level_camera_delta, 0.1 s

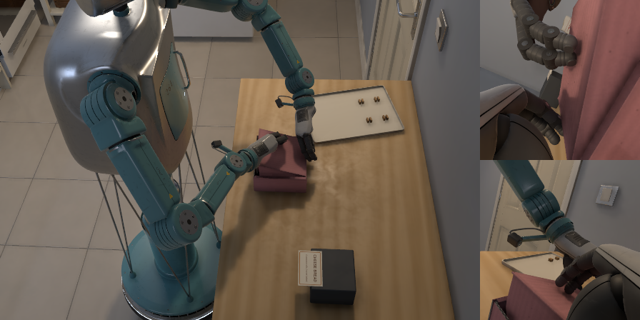R 17 1218 1093, 11 79 60, 84 -39 37, 68, tips 16 6 125, 21 88 125, 4 89 125. L 151 1252 1094, 31 87 -38, 17 34 92, 36, tips 15 -21 124, 21 -72 125, 4 -72 125. Base. Camera 1309, -4 76 65, 100 5 0

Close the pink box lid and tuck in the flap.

R502501500500500500485t498503500i500500500m500499501 L500500500500500500501t500500500i501500501m500500500 B500500500
